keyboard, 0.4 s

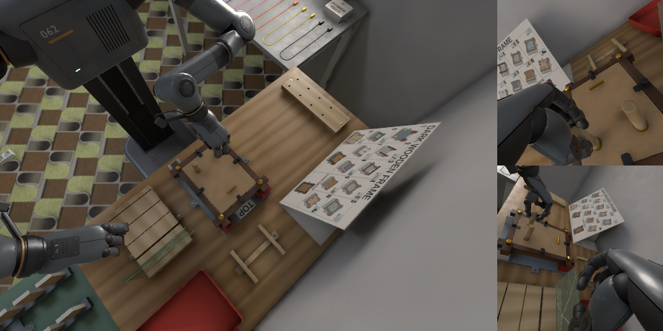R -283 558 23, 1 100 0, 97 -1 23, 9, tips 17 28 108, 25 64 109, 6 44 75, -13 40 66. L -80 688 300, -1 100 0, -80 0 60, 16, tips 17 -31 123, 25 -63 125, 6 -63 125, -13 -40 67. Base. Camera 805, 4 94 34, 100 -4 0

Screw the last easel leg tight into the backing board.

R> x1 L> w1 e8 x7 thumb 0 -2 -1 index 0 2 -1 middle 0 1 -1
